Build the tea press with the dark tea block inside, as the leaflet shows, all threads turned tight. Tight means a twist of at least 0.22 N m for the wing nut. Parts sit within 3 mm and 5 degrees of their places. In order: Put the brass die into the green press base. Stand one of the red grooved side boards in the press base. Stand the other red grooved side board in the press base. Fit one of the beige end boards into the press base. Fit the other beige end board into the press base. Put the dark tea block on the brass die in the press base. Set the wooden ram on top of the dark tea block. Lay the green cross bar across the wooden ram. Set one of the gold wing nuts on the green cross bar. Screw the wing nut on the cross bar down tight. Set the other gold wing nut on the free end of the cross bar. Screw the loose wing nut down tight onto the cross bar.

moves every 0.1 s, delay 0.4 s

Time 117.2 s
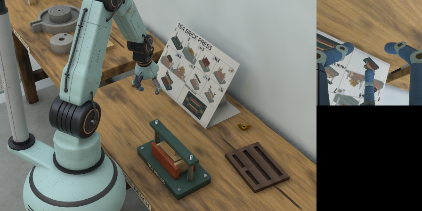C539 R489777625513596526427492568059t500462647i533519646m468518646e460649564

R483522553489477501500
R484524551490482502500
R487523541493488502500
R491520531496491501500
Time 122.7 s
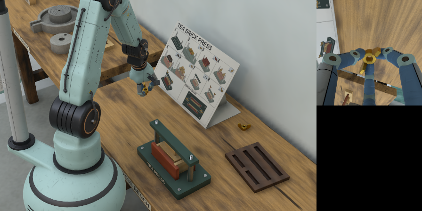C539 R487775610512596525404518479017t500484647i515509646m486508645e458641553

R516492447488498506500
R513497456491499505500
R510503468494499504500
R506508482
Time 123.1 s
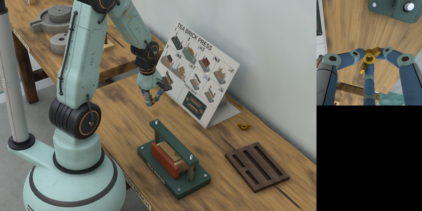C539 R494768584505599509404508472017t500484647i515509646m486508645e456636539

R503508491
hold
hold
hold
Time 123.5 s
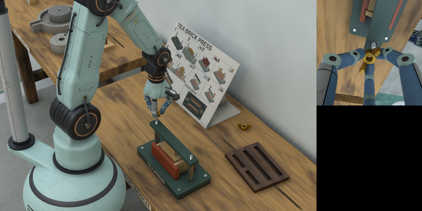C539 R498769569500600501405500470017t500484647i515509646m486508645e459636536

R499501500500500498500t500528483i474476476m526482480
R496502499499500495500
R494502499499500493500
R497503500500500495500
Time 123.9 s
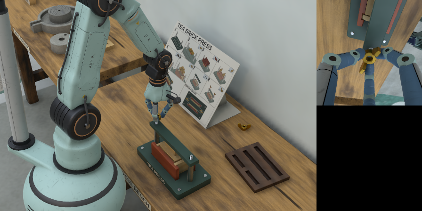C539 R498770568500600500405500470017t500484647i515509646m486508645e459636537

R499504500
R501504500
R501504500
R500504500
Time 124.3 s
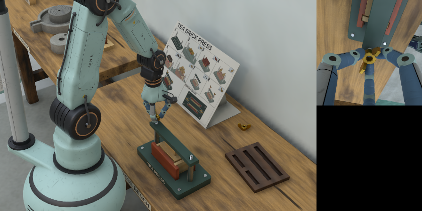C539 R497771568507600499405507470017t500484647i515509646m486508645e457636537

R499505500
R500505500
R500504500501505500500m525482481
R500502500501526500500
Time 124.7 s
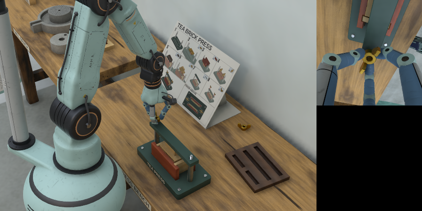C539 R497773568507600499405507470017t500484647i515509646m487508645e459636538

R501502500500546500500
R501502500500553500500
R501502500500556500500
R501502500500556500500
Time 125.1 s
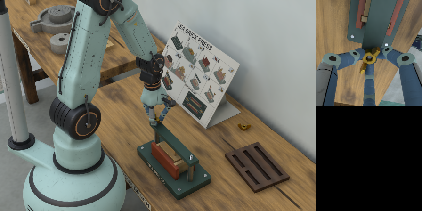C539 R497774568507600499401507487017t500483647i515508646m487508645e460637539

R500502500500556500500
R500502500500555500500
R500502500500550500500t500529482i473478477m524482482
R500501500500530500500
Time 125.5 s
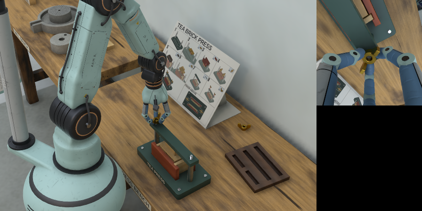C539 R497774568504600495423506564017t500483647i515508646m487508645e461638541

hold
hold
R499501500500501500500t500528483i473480478m523484484
R499500500500503500500t500514494i487489492m511491494
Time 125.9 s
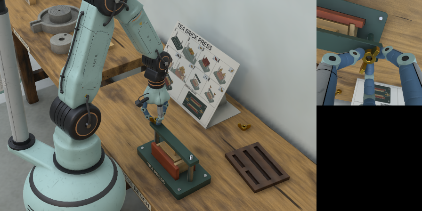C539 R497774568500600494477506597017t500483647i515508646m487508645e462638541

R499499499500505500500t500499500i500500501m500499500
R498498500t500498500i502501500m498501500
R497498501t500496499i504501499m497502499
R496498503500501500500t500489499i510505499m491505499
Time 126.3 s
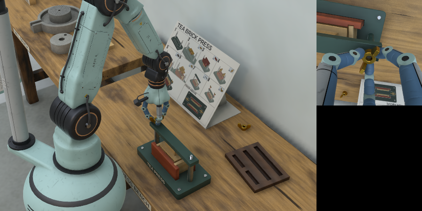C539 R497774568500600494482506598017t500483647i515508646m486508646e463638541

R495499507501501500500t500478498i520512500m478513499
R494499509502500500500t500469499i527517501m470517501
R493499510502500500500t500476500i522514501
R491499511502500500500
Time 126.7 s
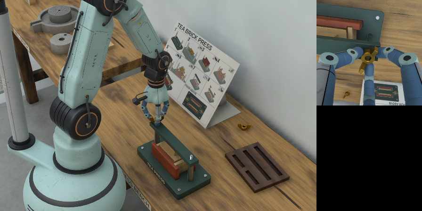C539 R496774569499600494486506599028t500476647i520510646m482510645e462638541

R490499512503500500500
R490499513t500499500
R490499514502500500500
R493500517
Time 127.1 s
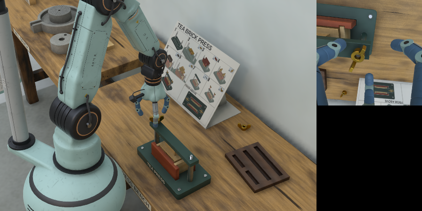C539 R493773573500600497486503599091t500446647i546526647m454527647e460638541

R498501520
R505501521t500502500
R511500518t500503500
R517500512t500504500
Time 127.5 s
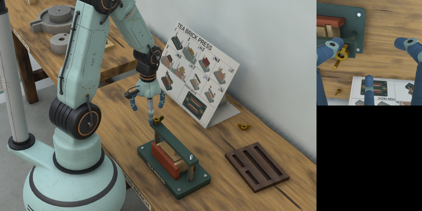C539 R489773579500600500486500599094t500444647i547527647m452527646e459638542

R520501505t500504500
R520501497t500503500
R518500490
R512500483
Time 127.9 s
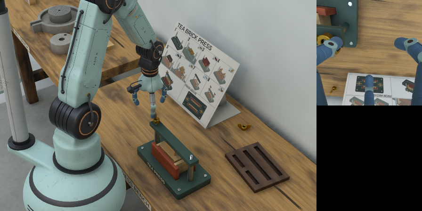C539 R492773587500600500486500599095t500443646i547527647m452527646e460640547

R505500480t500498500
R497500480t500497500
R490500482t500496500
R484500486t500496500
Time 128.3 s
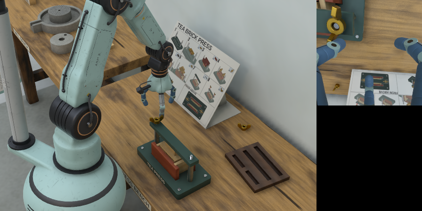C539 R501773583500600500486500599091t500449646i547527647m452527646e465641546

R481500493t500496500
R480501501t500496500
R481501508
R486500515
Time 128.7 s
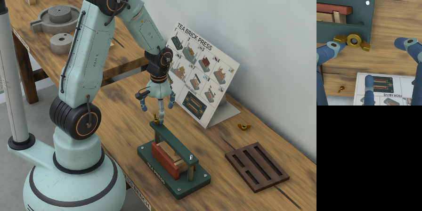C539 R497773576500600500486500599093t500447647i547527647m452527646e462638542

R493500519t500501500
R501500520t500503500
R508500519t500504500
R515500515t500505500
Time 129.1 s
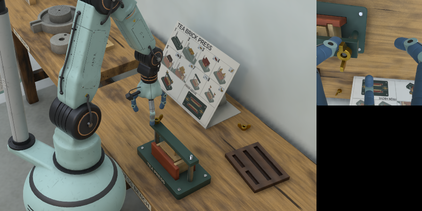C539 R489773579500600500486500599096t500441646i547527647m452527646e459638543

R519500510t500506500
R520501501
R519501493t500503500
R515500486
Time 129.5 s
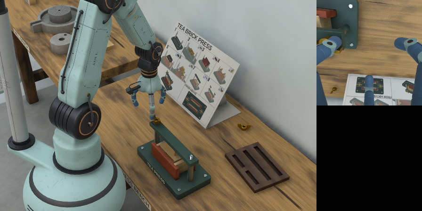C539 R492773587500600500486500599095t500443646i547527647m452527646e461640547

R509500481t500499501
R501500480t500497501
R494500481
R487500484t500496500
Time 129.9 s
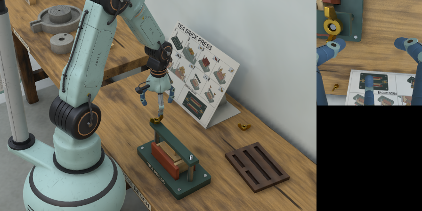C539 R500774584500600500486500599091t500449646i547527647m452527646e465641547

R482500489t500496499
R480500497t500495499
R480500505
R483500513
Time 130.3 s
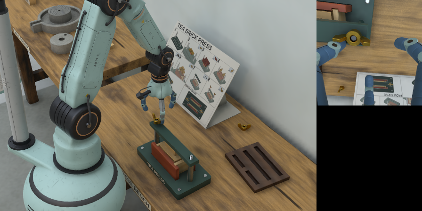C539 R498774576500600500486500599092t500448647i547527647m452527646e463639543

R489500518
R498501520t500502500
R504501519t500504500
R504500513t500505501
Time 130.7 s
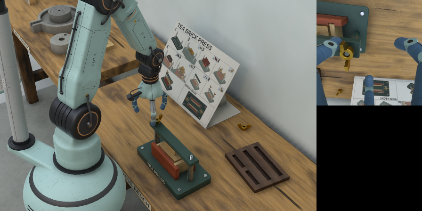C539 R491774577500600500486500599096t500442646i547527647m452527646e460638542

Rt500505501
R500500501500500500500t500505501
hold
Rt500503500
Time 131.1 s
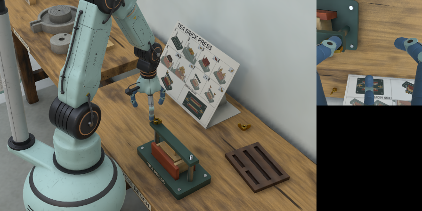C539 R490774585500600500486500599096t500442646i547527647m452527646e460639547

R502500501
R511500505500503500500
R519500508501505499500
R522500504
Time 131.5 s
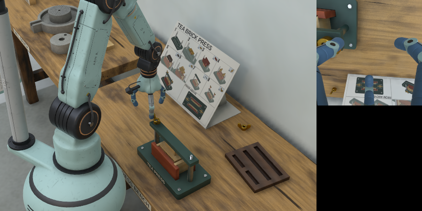C539 R490774586500600500486500599093t500445647i547528647m452527646e460640547

R521500497t500500499
R517501489500500500500
R512501483
R505500480t500497500
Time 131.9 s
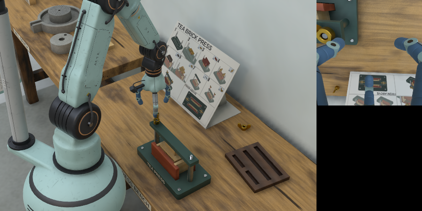C539 R497774588500600500491500600092t500447647i547528647m452527646e463641548

R497500480
R490500483t500496500
R484500487t500496500
R480500494t500496500
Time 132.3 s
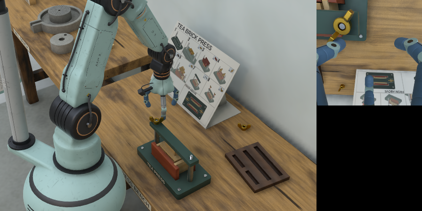C539 R502774581500600501491500600092t500448646i547528647m452527646e465641545

R479500501
R482501509
R486500515
R493500519
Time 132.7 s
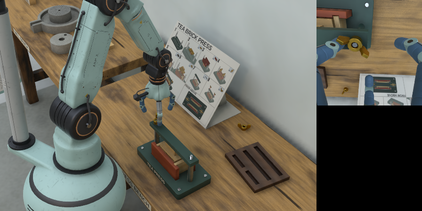C539 R496774576501600501491499600094t500445646i547528647m452527646e462638542

R501500521t500503500
R509501519t500504501
R515500515t500505501
R520500508t500505501
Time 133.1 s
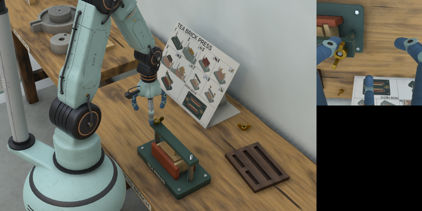C539 R490774580501600500491500600096t500441646i547528647m452527646e460638543

R521500500
R519501492
R515501486
R508500482t500499499
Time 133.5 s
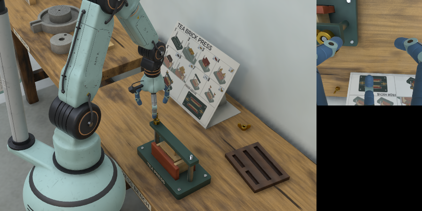C539 R496774588500600500491500600094t500445647i547528647m452527646e463641548

R501500480
R494500482t500497499
R490500485t500496500
R488500490t500496500
